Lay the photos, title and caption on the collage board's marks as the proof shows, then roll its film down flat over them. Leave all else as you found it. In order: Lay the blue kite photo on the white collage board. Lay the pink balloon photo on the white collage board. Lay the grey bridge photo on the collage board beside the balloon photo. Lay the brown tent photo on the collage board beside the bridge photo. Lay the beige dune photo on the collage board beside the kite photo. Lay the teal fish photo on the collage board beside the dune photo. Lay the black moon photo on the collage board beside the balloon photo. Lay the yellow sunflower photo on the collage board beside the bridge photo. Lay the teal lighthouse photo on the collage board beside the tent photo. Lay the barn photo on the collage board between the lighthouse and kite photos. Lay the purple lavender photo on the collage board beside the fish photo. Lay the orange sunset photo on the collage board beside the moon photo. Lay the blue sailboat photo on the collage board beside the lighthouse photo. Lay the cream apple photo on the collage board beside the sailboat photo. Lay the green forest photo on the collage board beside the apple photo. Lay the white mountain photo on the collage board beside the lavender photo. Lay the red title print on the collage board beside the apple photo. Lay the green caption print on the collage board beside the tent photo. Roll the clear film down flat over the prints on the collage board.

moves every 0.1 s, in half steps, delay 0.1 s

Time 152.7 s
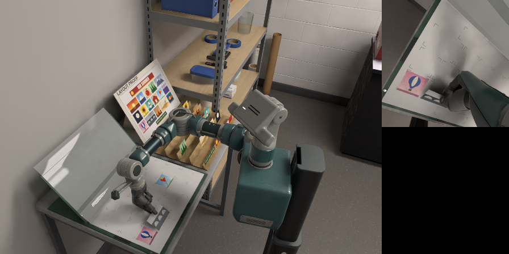C538 R475760447571563468450577540000t515541625i517552626m507544567r490541559l478540554e501706521

Rt500498500i500501500
Rt500497500i499502500
Rt500495500i499506500m500500501r500500501l500500501
Rt501490500i499510500m500499504r500500502l500499502
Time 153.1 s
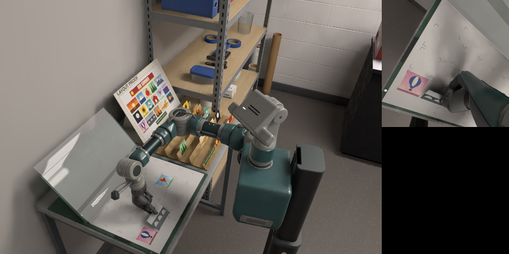C538 R475760446571563468450577540000t514538625i516554626m507544567r490541559l478540554e501706521

Rt501493500m500499505l501498503
Rm500499505r500500502l501498503
Rt500499499r500500502
Rm500500502r500500502l500500502
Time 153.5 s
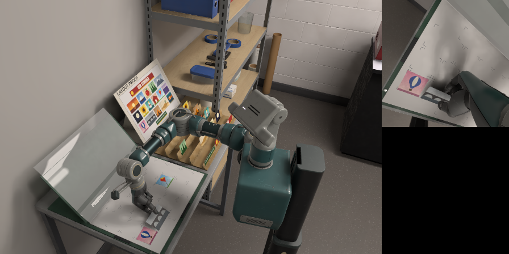C538 R475760446571563468450577540008t515530625i515563626m507543572r490541562l479539556e501706521

Rr500500502
Rr500500502
R496498501501500503500m500500501r500500502l500500501
R463484516506500513500r500500502e495476496
R437466532511500525500l501501501e499456504
